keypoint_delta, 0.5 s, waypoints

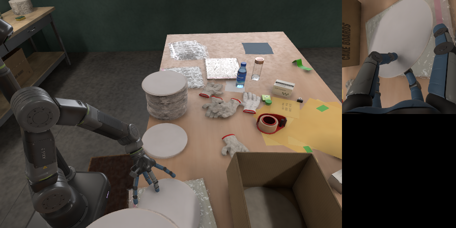R -110 831 488, 40 75 -53, -46 66 59, 13, tips 0 -15 146, 95 0 143, 0 14 146, -95 0 143. Camera 914, -4 66 75, 100 5 0

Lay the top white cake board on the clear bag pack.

R513521482476541533455536562t500493501i520500486m500508501r483500488
